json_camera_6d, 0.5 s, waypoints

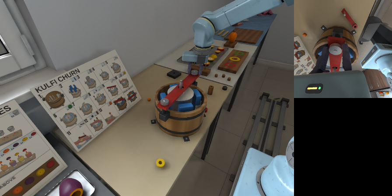R 234 -118 713, 6 78 62, 95 14 -27, 36. Base. Camera 564, -6 -78 -62
{"arm": {"position": [0.234, -0.118, 0.713], "rotation": [0.301, -0.610, 0.733, 0.952, 0.144, -0.271], "gripper": 0.036}, "base": [0.000, 0.000, 0.000]}

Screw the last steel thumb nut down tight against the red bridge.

{"arm": {"position": [0.232, -0.120, 0.715], "rotation": [0.159, -0.625, 0.765, 0.985, 0.053, -0.161], "gripper": 0.019}, "base": [0.000, 0.000, 0.000]}
